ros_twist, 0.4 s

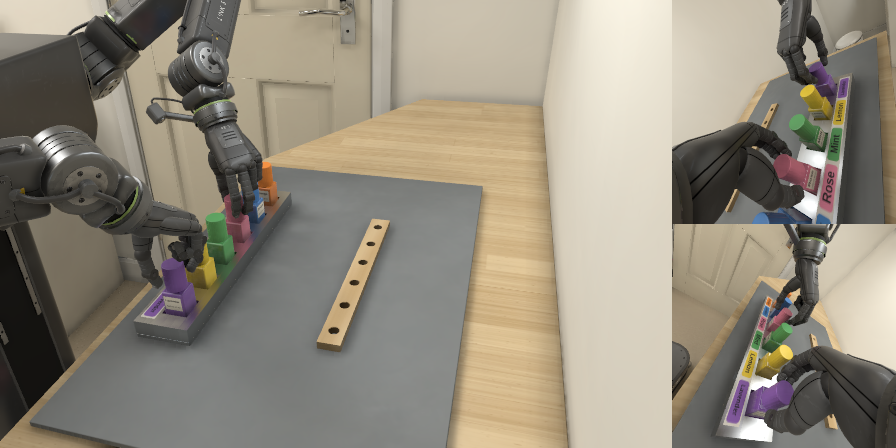R 418 -153 94, -1 -1 -100, 37 93 -2, 34, tips 12 16 104, 19 62 105, 6 63 105, -8 34 55, -18 33 49. L 417 31 92, -2 2 -100, -77 64 2, 34, tips 13 -16 104, 20 -62 105, 5 -63 105, -8 -33 54, -18 -33 48. Base. Camera 786 -661 499, -25 83 -51, 96 27 -3

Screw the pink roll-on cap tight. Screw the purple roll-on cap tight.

right_twist: {linear: {x: 0.003, y: 0.000, z: 0.001}, angular: {x: 0.02, y: 0.00, z: 1.45}}
right_gripper: {position: 0.025}
right_thumb: {thumb_x: 0.000, thumb_y: 0.014, thumb_z: 0.000}
right_index: {index_x: 0.000, index_y: -0.010, index_z: 0.000}
right_middle: {middle_x: 0.000, middle_y: -0.013, middle_z: 0.000}
right_ring: {ring_x: 0.000, ring_y: 0.000, ring_z: 0.000}
right_little: {little_x: 0.000, little_y: 0.000, little_z: 0.000}
left_twist: {linear: {x: 0.001, y: -0.001, z: 0.000}, angular: {x: -0.01, y: -0.01, z: 1.45}}
left_gripper: {position: 0.025}
left_thumb: {thumb_x: -0.001, thumb_y: -0.014, thumb_z: 0.000}
left_index: {index_x: 0.000, index_y: 0.014, index_z: 0.000}
left_middle: {middle_x: 0.000, middle_y: 0.012, middle_z: 0.000}
left_ring: {ring_x: -0.001, ring_y: 0.000, ring_z: 0.003}
left_little: {little_x: 0.000, little_y: 0.001, little_z: 0.003}
cmd_vel: {linear: {x: 0.000, y: 0.000}, angular: {z: 0.000}}
